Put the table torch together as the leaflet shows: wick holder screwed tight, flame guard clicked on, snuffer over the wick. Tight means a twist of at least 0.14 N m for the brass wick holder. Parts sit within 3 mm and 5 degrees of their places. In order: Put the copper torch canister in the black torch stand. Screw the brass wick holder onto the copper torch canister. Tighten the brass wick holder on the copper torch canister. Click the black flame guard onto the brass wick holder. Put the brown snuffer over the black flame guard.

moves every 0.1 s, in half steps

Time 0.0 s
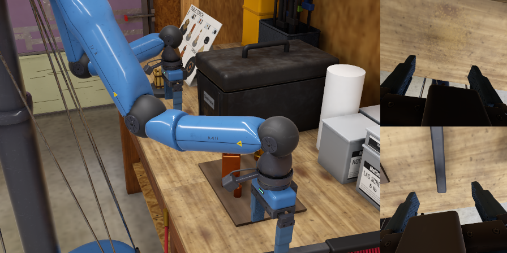C528 R538655422500600500533500405094e473607466 L482655584500600500533500405094e406621595

R500500500500500500497
R499496513500504500500 L490500513501500498500
R496492535500512500492 L477500534500500496500
R492486560500520500500 L460500557
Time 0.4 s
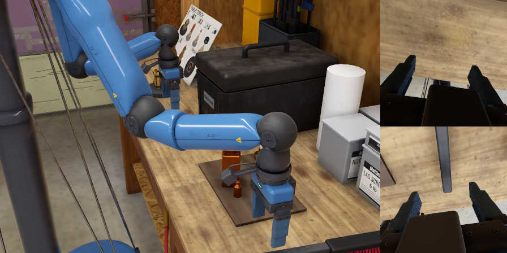C528 R538654427500600500527500404086e472608468 L478655589502600500533499405094e403621595

R490480579500526500495 L446500577
R490480589500530500500 L437500586
R490480594500530500495 L439500587
R489482591500530496500 L440500585502500501500
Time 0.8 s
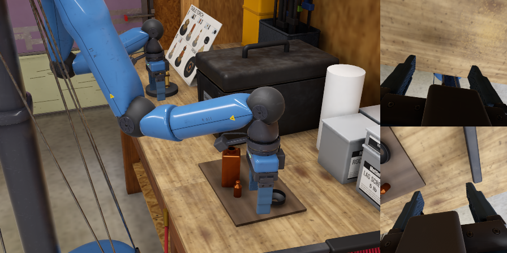C528 R536650444500600499507499400076e466613477 L467655605502600499533498405094e390621595

R487484586499528491500 L440500585
R487486571499522491500 L439500587
R491488553499518491500 L438500589503500503500
R495494533501510494500 L441498588
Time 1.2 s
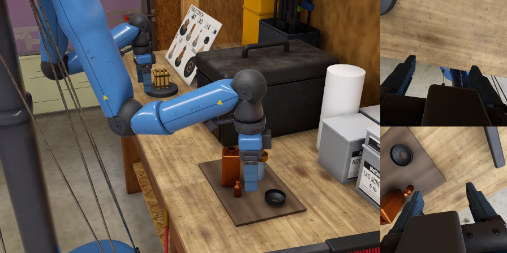C528 R533647461508600497488498401076e459617485 L452655627502600500532499405094e385621590

R498498514501504498497 L441500588
R500500500500500500497 L439500587
L439500587504500502500
L439500587
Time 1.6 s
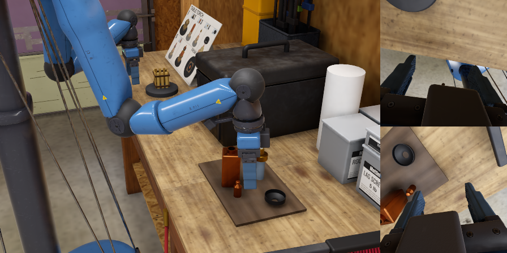C528 R533647461508600497488498401073e457618486 L438655646502600500532500405094e388621587

L439500587504500502500
L447500578
L460500559
L476500536
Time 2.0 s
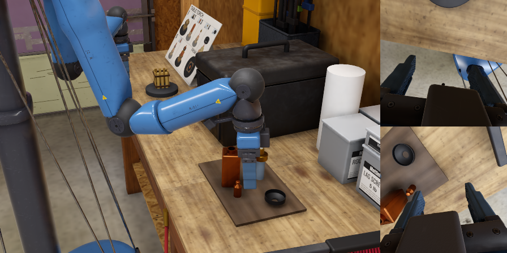C528 R533646461508600497488498401073e458618486 L428655660501600501532501405094e394621591

hold
L499498502
R500500500
hold
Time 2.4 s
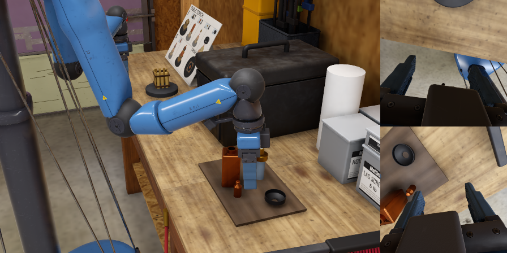C528 R533647461508600497488498401073e458618486 L427655661501600502532501405094e395622592

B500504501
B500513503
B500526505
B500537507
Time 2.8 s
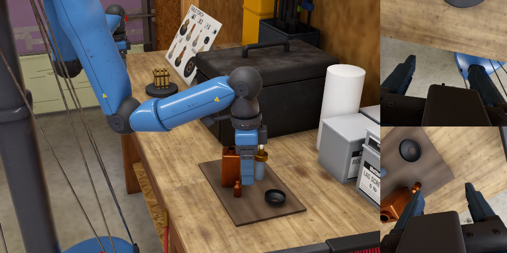C528 R531647469508600498489499401073e456618492 L424654668501600502533502406094e392622597

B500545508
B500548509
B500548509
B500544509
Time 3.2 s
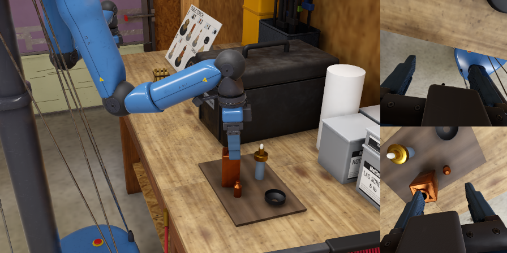C528 R526646495508600497492498400073e450618513 L412655691501600501536501407094e384622616

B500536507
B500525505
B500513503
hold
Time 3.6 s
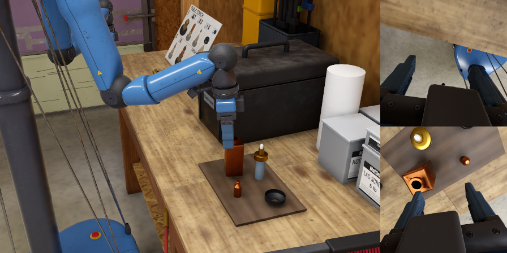C528 R523646506508600497493498400073e447618525 L407655700501600501537501407094e379622628

hold
hold
hold
hold
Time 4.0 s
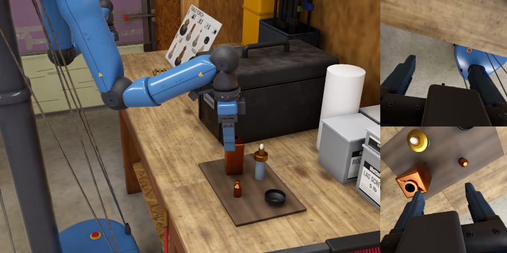C528 R524647504508600498493498400073e447618525 L408654698501600502537502407094e379622627

R498496508
R502498519500496500500
R507500530500490500500
R513500546500486500500
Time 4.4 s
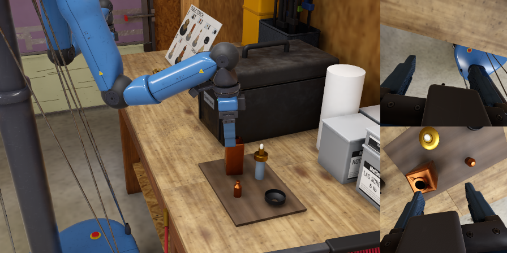C528 R524646510508600498498498400073e447618526 L408655699501600502537501407094e379622628

R514500558500484500500
R510498552500486500500
R507498537500490500500
R504498520
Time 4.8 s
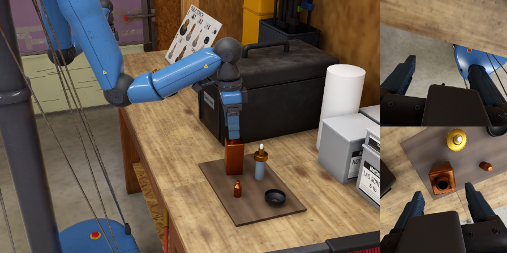C528 R527646520508600498507498400073e448618529 L408655699501600502537501407094e379622627

hold
hold
hold
hold
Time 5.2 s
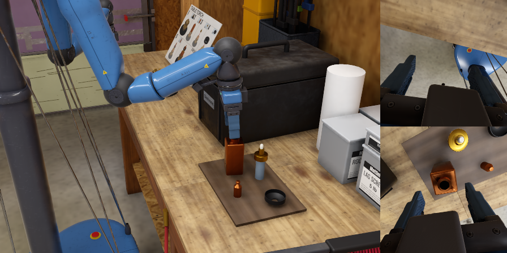C528 R527646520508600498507498400073e448617529 L408655699501600502537501407094e379622627

hold
R498498499
R499498497
hold
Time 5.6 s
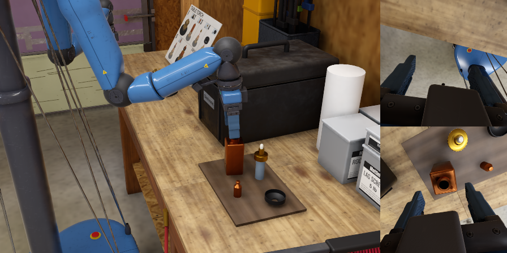C528 R527646519508600498507498400073e448617529 L408655699501600502537501407094e379622627

hold
hold
R505516498501500507500
R510534498503500512500
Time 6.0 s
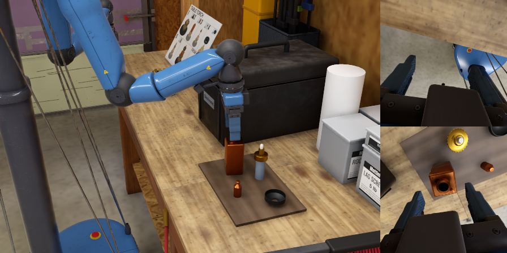C528 R527649519505600499507499400073e449617529 L408655699501600502537501407094e379622627

R510546498504500511500
R505550498501500507500
R502548501
R499538502
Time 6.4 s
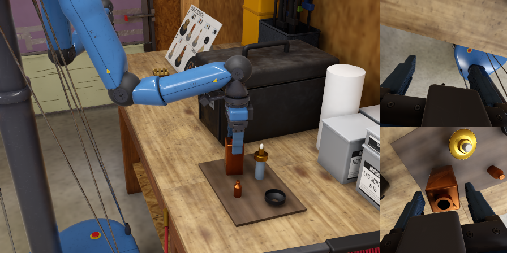C528 R529659519500600500507500400073e451616528 L408655699501600502537501407094e379622627

R497520501
hold
R500500500
R502500501500500500460
R500500500500500500460
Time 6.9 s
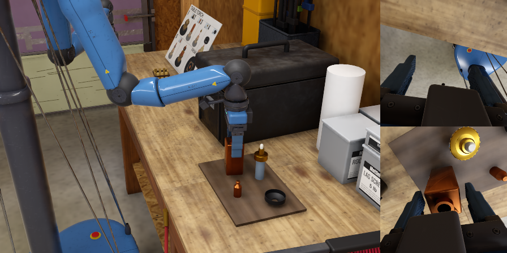C528 R529661519500600500507500400073e450617528 L408655699501600502537501407094e379622627

R500498500500500500460
hold
hold
R500500500500500500460
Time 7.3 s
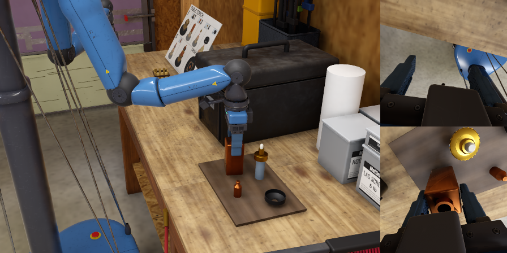C528 R529661519500600500507500400054e451617528 L408655699501600502537501407094e379622627

R500500500500500500490
R500500500500500500490
R500500500500500500490
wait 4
R500474500500496500500
R496446503499492497500
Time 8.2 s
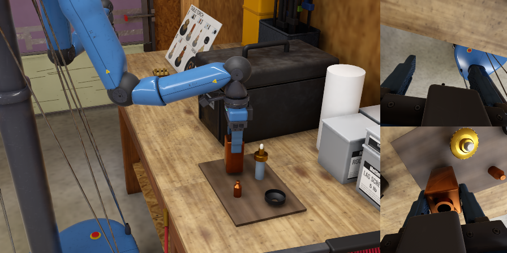C528 R529657519500600500509500400054e451617528 L408655699501600502537501407094e379622627

R487432509499486488500
R474432521498480481500
R458444540496476480500
R447462559497472483500
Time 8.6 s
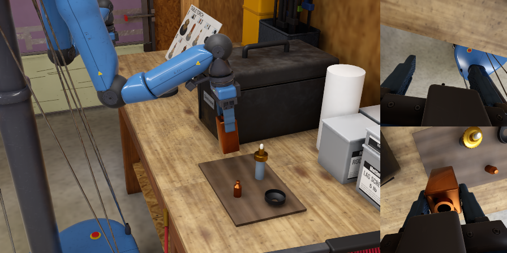C528 R522644526514599499525495403054e443619530 L408655699501600502537501407094e379622627

R441486576500470491500
R441504585501470498500
R443508590500470500500
R444506593500468500500
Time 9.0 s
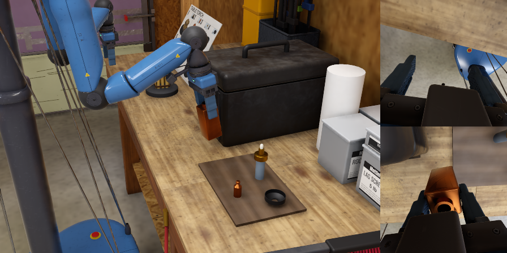C528 R508644545517599502546494412054e429621533 L408655699501600502537501407094e379622627

R445500593503468499500
R445494593503468499500
R448494597503468499500
R450496598503466499500
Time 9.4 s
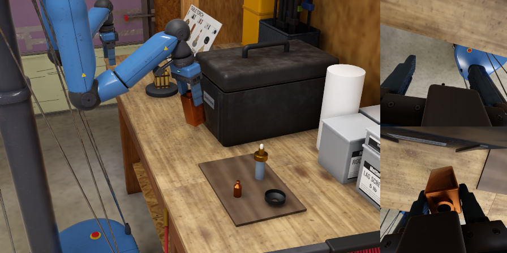C528 R497643566517598507566493426054e422622532 L408655699501600502537501407094e379622627

R453498600503466499500
R455498601502466501500
R455498601502466501500
R455498601502468501500
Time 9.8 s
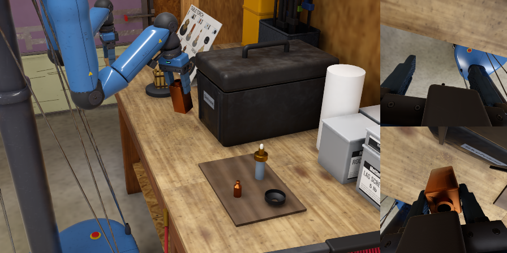C528 R486642587515598511583493445054e423622534 L408655699501600502537501407094e379622627

R457496601502468501500
R459496602501466503500
R462496604499466502500
R464498605499468502500
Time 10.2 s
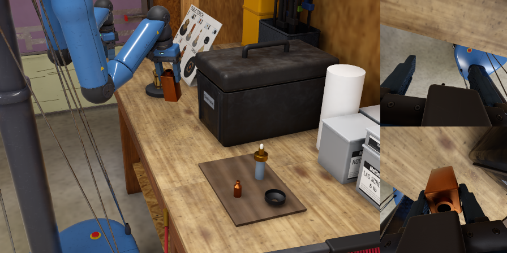C528 R477641610511598514594494468054e429621542 L408655699501600502537501407094e379622627

R467496604499468502500
R469494605496468503500
R467488604496468500500
R464482600498466499500
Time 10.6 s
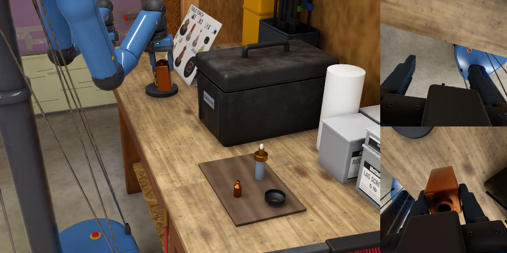C528 R470640632507599513599494492054e434617558 L408655699501600502537501407094e379622627

R469480600495468502500
R475480601491472505500
R484486601484478506500
R491492600479482507500
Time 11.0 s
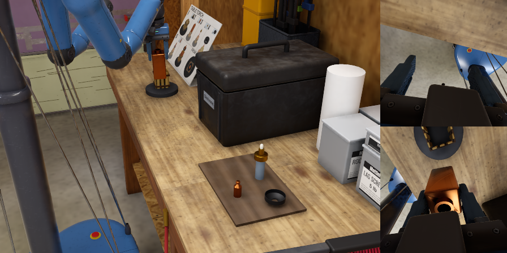C528 R465637654502600504599498512054e438607578 L408655699501600502537501407094e379622627

R494494604487484505500
R493494601497486501500
R494496581502488501500
R496498558503492499500
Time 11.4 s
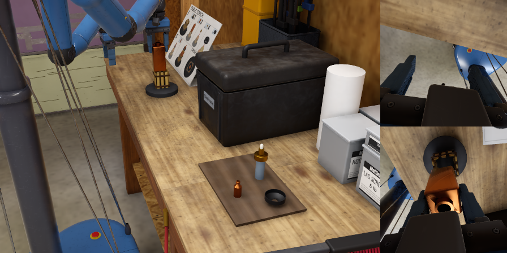C528 R463636674500600499597500523054e441591597 L408655699501600502537501407094e379622627

R500498531503496499500
hold
R501500498500500500500
R501500498
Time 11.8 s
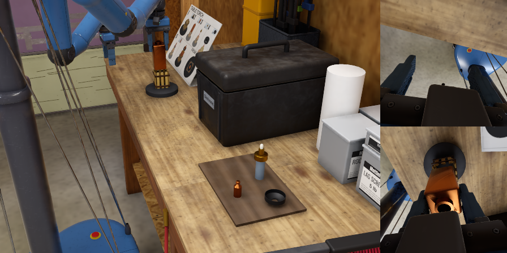C528 R463636676500600500597500524054e441588600 L408655699501600502537501407094e379622627

hold
hold
R504504502
R508510502500502500500
R508512502
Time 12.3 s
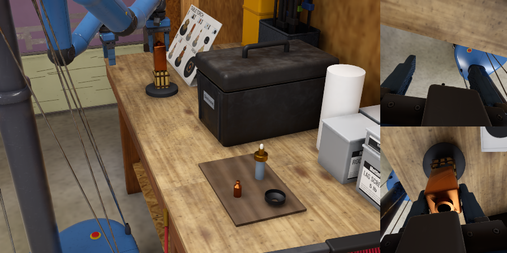C528 R464638677500600500597500523054e441587601 L408655699501600502537501407094e379622627

R504514500
R501518498
R500526500
R500538500
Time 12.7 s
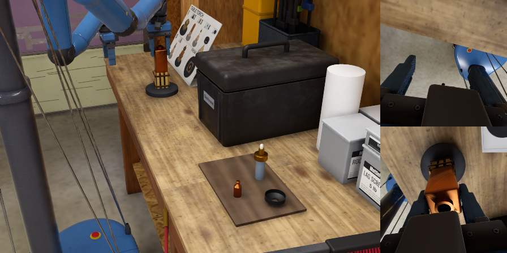C528 R465642677500600500597500523054e442587600 L408655699501600502537501407094e379622627

R500550500
R500556500
R500550500
R500534500
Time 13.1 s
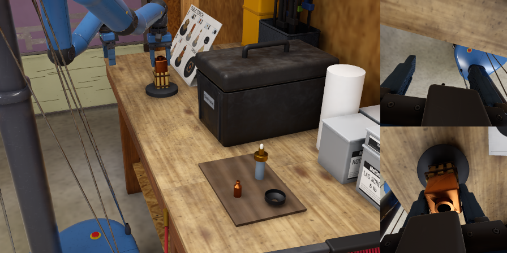C528 R465654677500600500597500523054e442586601 L408655699501600502537501407094e379622627

R500520500
R500508500
hold
hold
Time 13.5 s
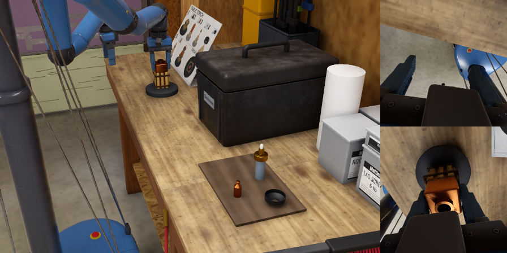C528 R465656677500600500597500523054e442586601 L408655699501600502537501407094e379622627

R501502498500500500520
hold
hold
hold
hold
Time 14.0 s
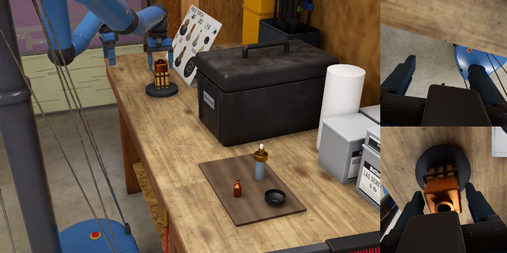C528 R465657677500600500597500523074e442586601 L408655699501600502537501407094e379622627

hold
R498484499
R498458499
R499432497500498500500
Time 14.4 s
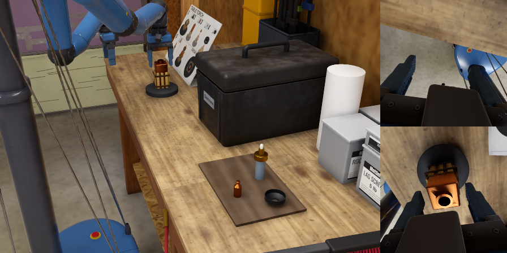C528 R465651677500600500597500523074e442587600 L408655699501600502537501407094e379622627

R502410492500496500500
R506410470500492500497
R510428438499488502500
R513460415503488499500
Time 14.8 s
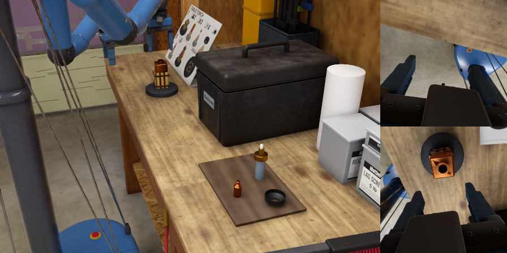C528 R466634670500600501596499529074e442593595 L408655699501600502537501407094e379622627

R512492403511490496500
R512514399514492494500
R513524397512492493500
R515526396508492493500
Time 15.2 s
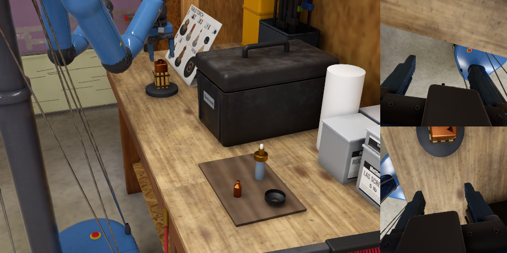C528 R469636645505599512593491536071e438609574 L408655699501600502537501407094e379622627

R519526398505490494500
R521522397503490495497
R526518397501490494500
R530512397499488493500
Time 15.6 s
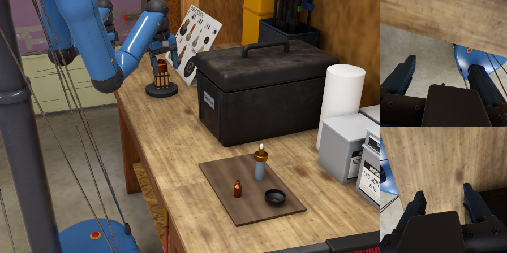C528 R474640623508598515589486543068e434618555 L408655699501600502537501407094e379622627

R533508396497488492500
R533506396497488492500
R533506396497488492500
R536508395495488493500
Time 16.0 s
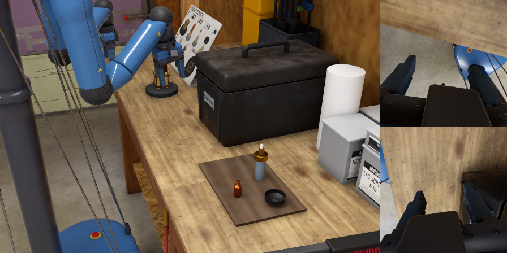C528 R482641600512598515584481551068e428621540 L408655699501600502537501407094e379622627

R536508395492488494500
R537506398492488494497
R538506396489488495500
R538506396489488495500
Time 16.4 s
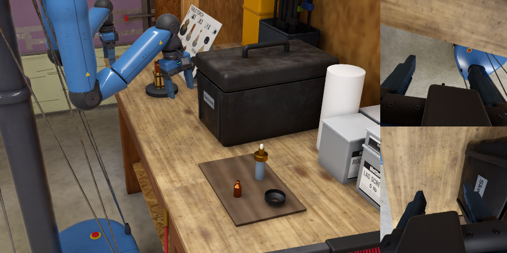C528 R490642577515598511578482560065e422622533 L408655699501600502537501407094e379622627

R538506396489488495500
R540506395488488497500
R544506397490488497500
R546508398489488499500
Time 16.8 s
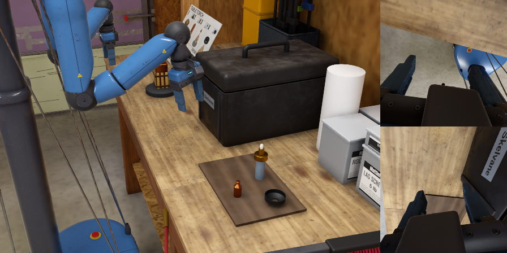C528 R499643554516599506572484568065e420622532 L408655699501600502537501407094e379622627

R547508399489488499500
R554508404490488502497
R562508410490488502500
R572508417492488503496
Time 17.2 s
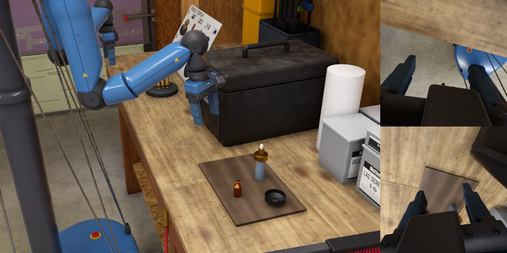C528 R509645536515599502566489575065e429621532 L408655699501600502537501407094e379622627

R580508428495488506500
R587506436496488509500
R592506440497490512500
R592508445497490514500
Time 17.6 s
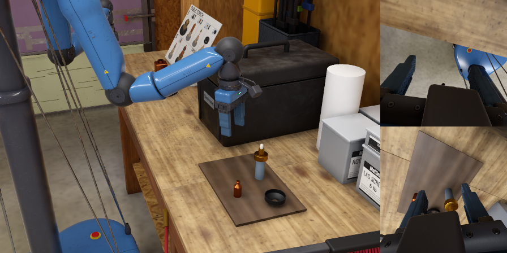C528 R527646522507600500559495580061e449617529 L408655699501600502537501407094e379622627

R591508446500490513500
R582506451500492509497
R563506462498494504500
R539504475498496499500
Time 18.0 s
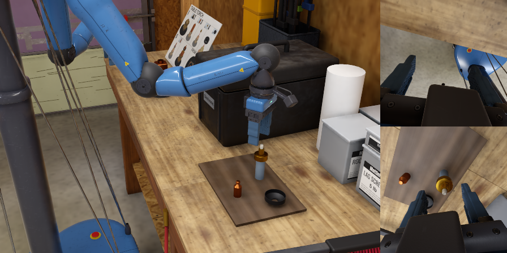C528 R546649511499600500554500584061e468608524 L408655699501600502537501407094e379622627

hold
R504498497
hold
hold
hold
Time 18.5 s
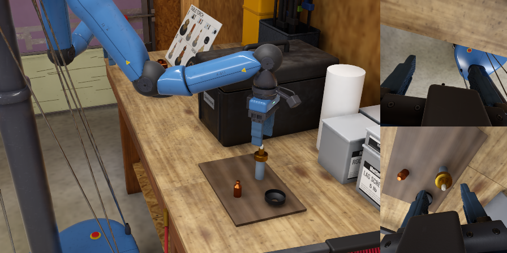C528 R547648510500600500554500584058e470607524 L408655699501600502537501407094e379622627

hold
hold
R499518502
R499536502
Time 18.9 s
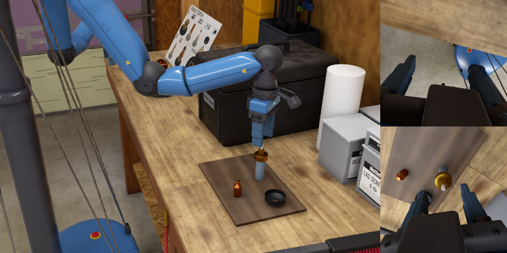C528 R547650510500600500554500584058e469607524 L408655699501600502537501407094e379622627

R500548500
R501550498
R501546498
R500534500
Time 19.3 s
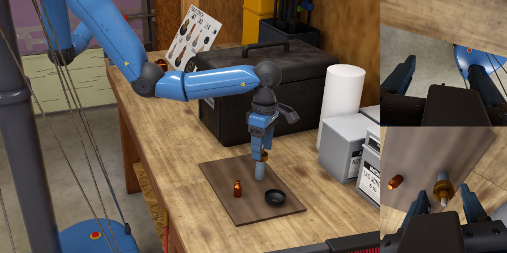C528 R547661510500600500554500584058e468608524 L408655699501600502537501407094e379622627

R500518500
hold
hold
R500498500500500500460
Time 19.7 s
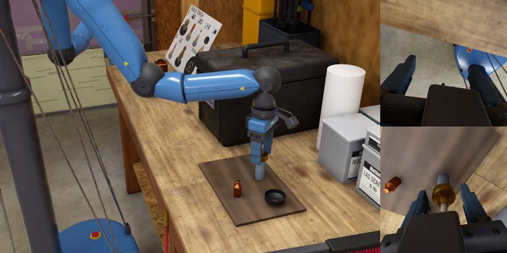C528 R547663510500600500554500584058e468608524 L408655699501600502537501407094e379622627

R500500500500500500460
R500500500500500500460
R500500500500500500460
R500500500500500500463
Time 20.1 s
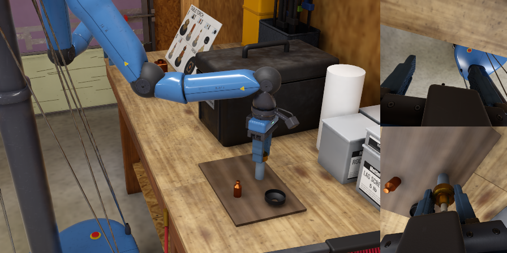C528 R547663510500600500554500584037e468608524 L408655699501600502537501407094e379622627

hold
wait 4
R500472500
R500442500
R500418500
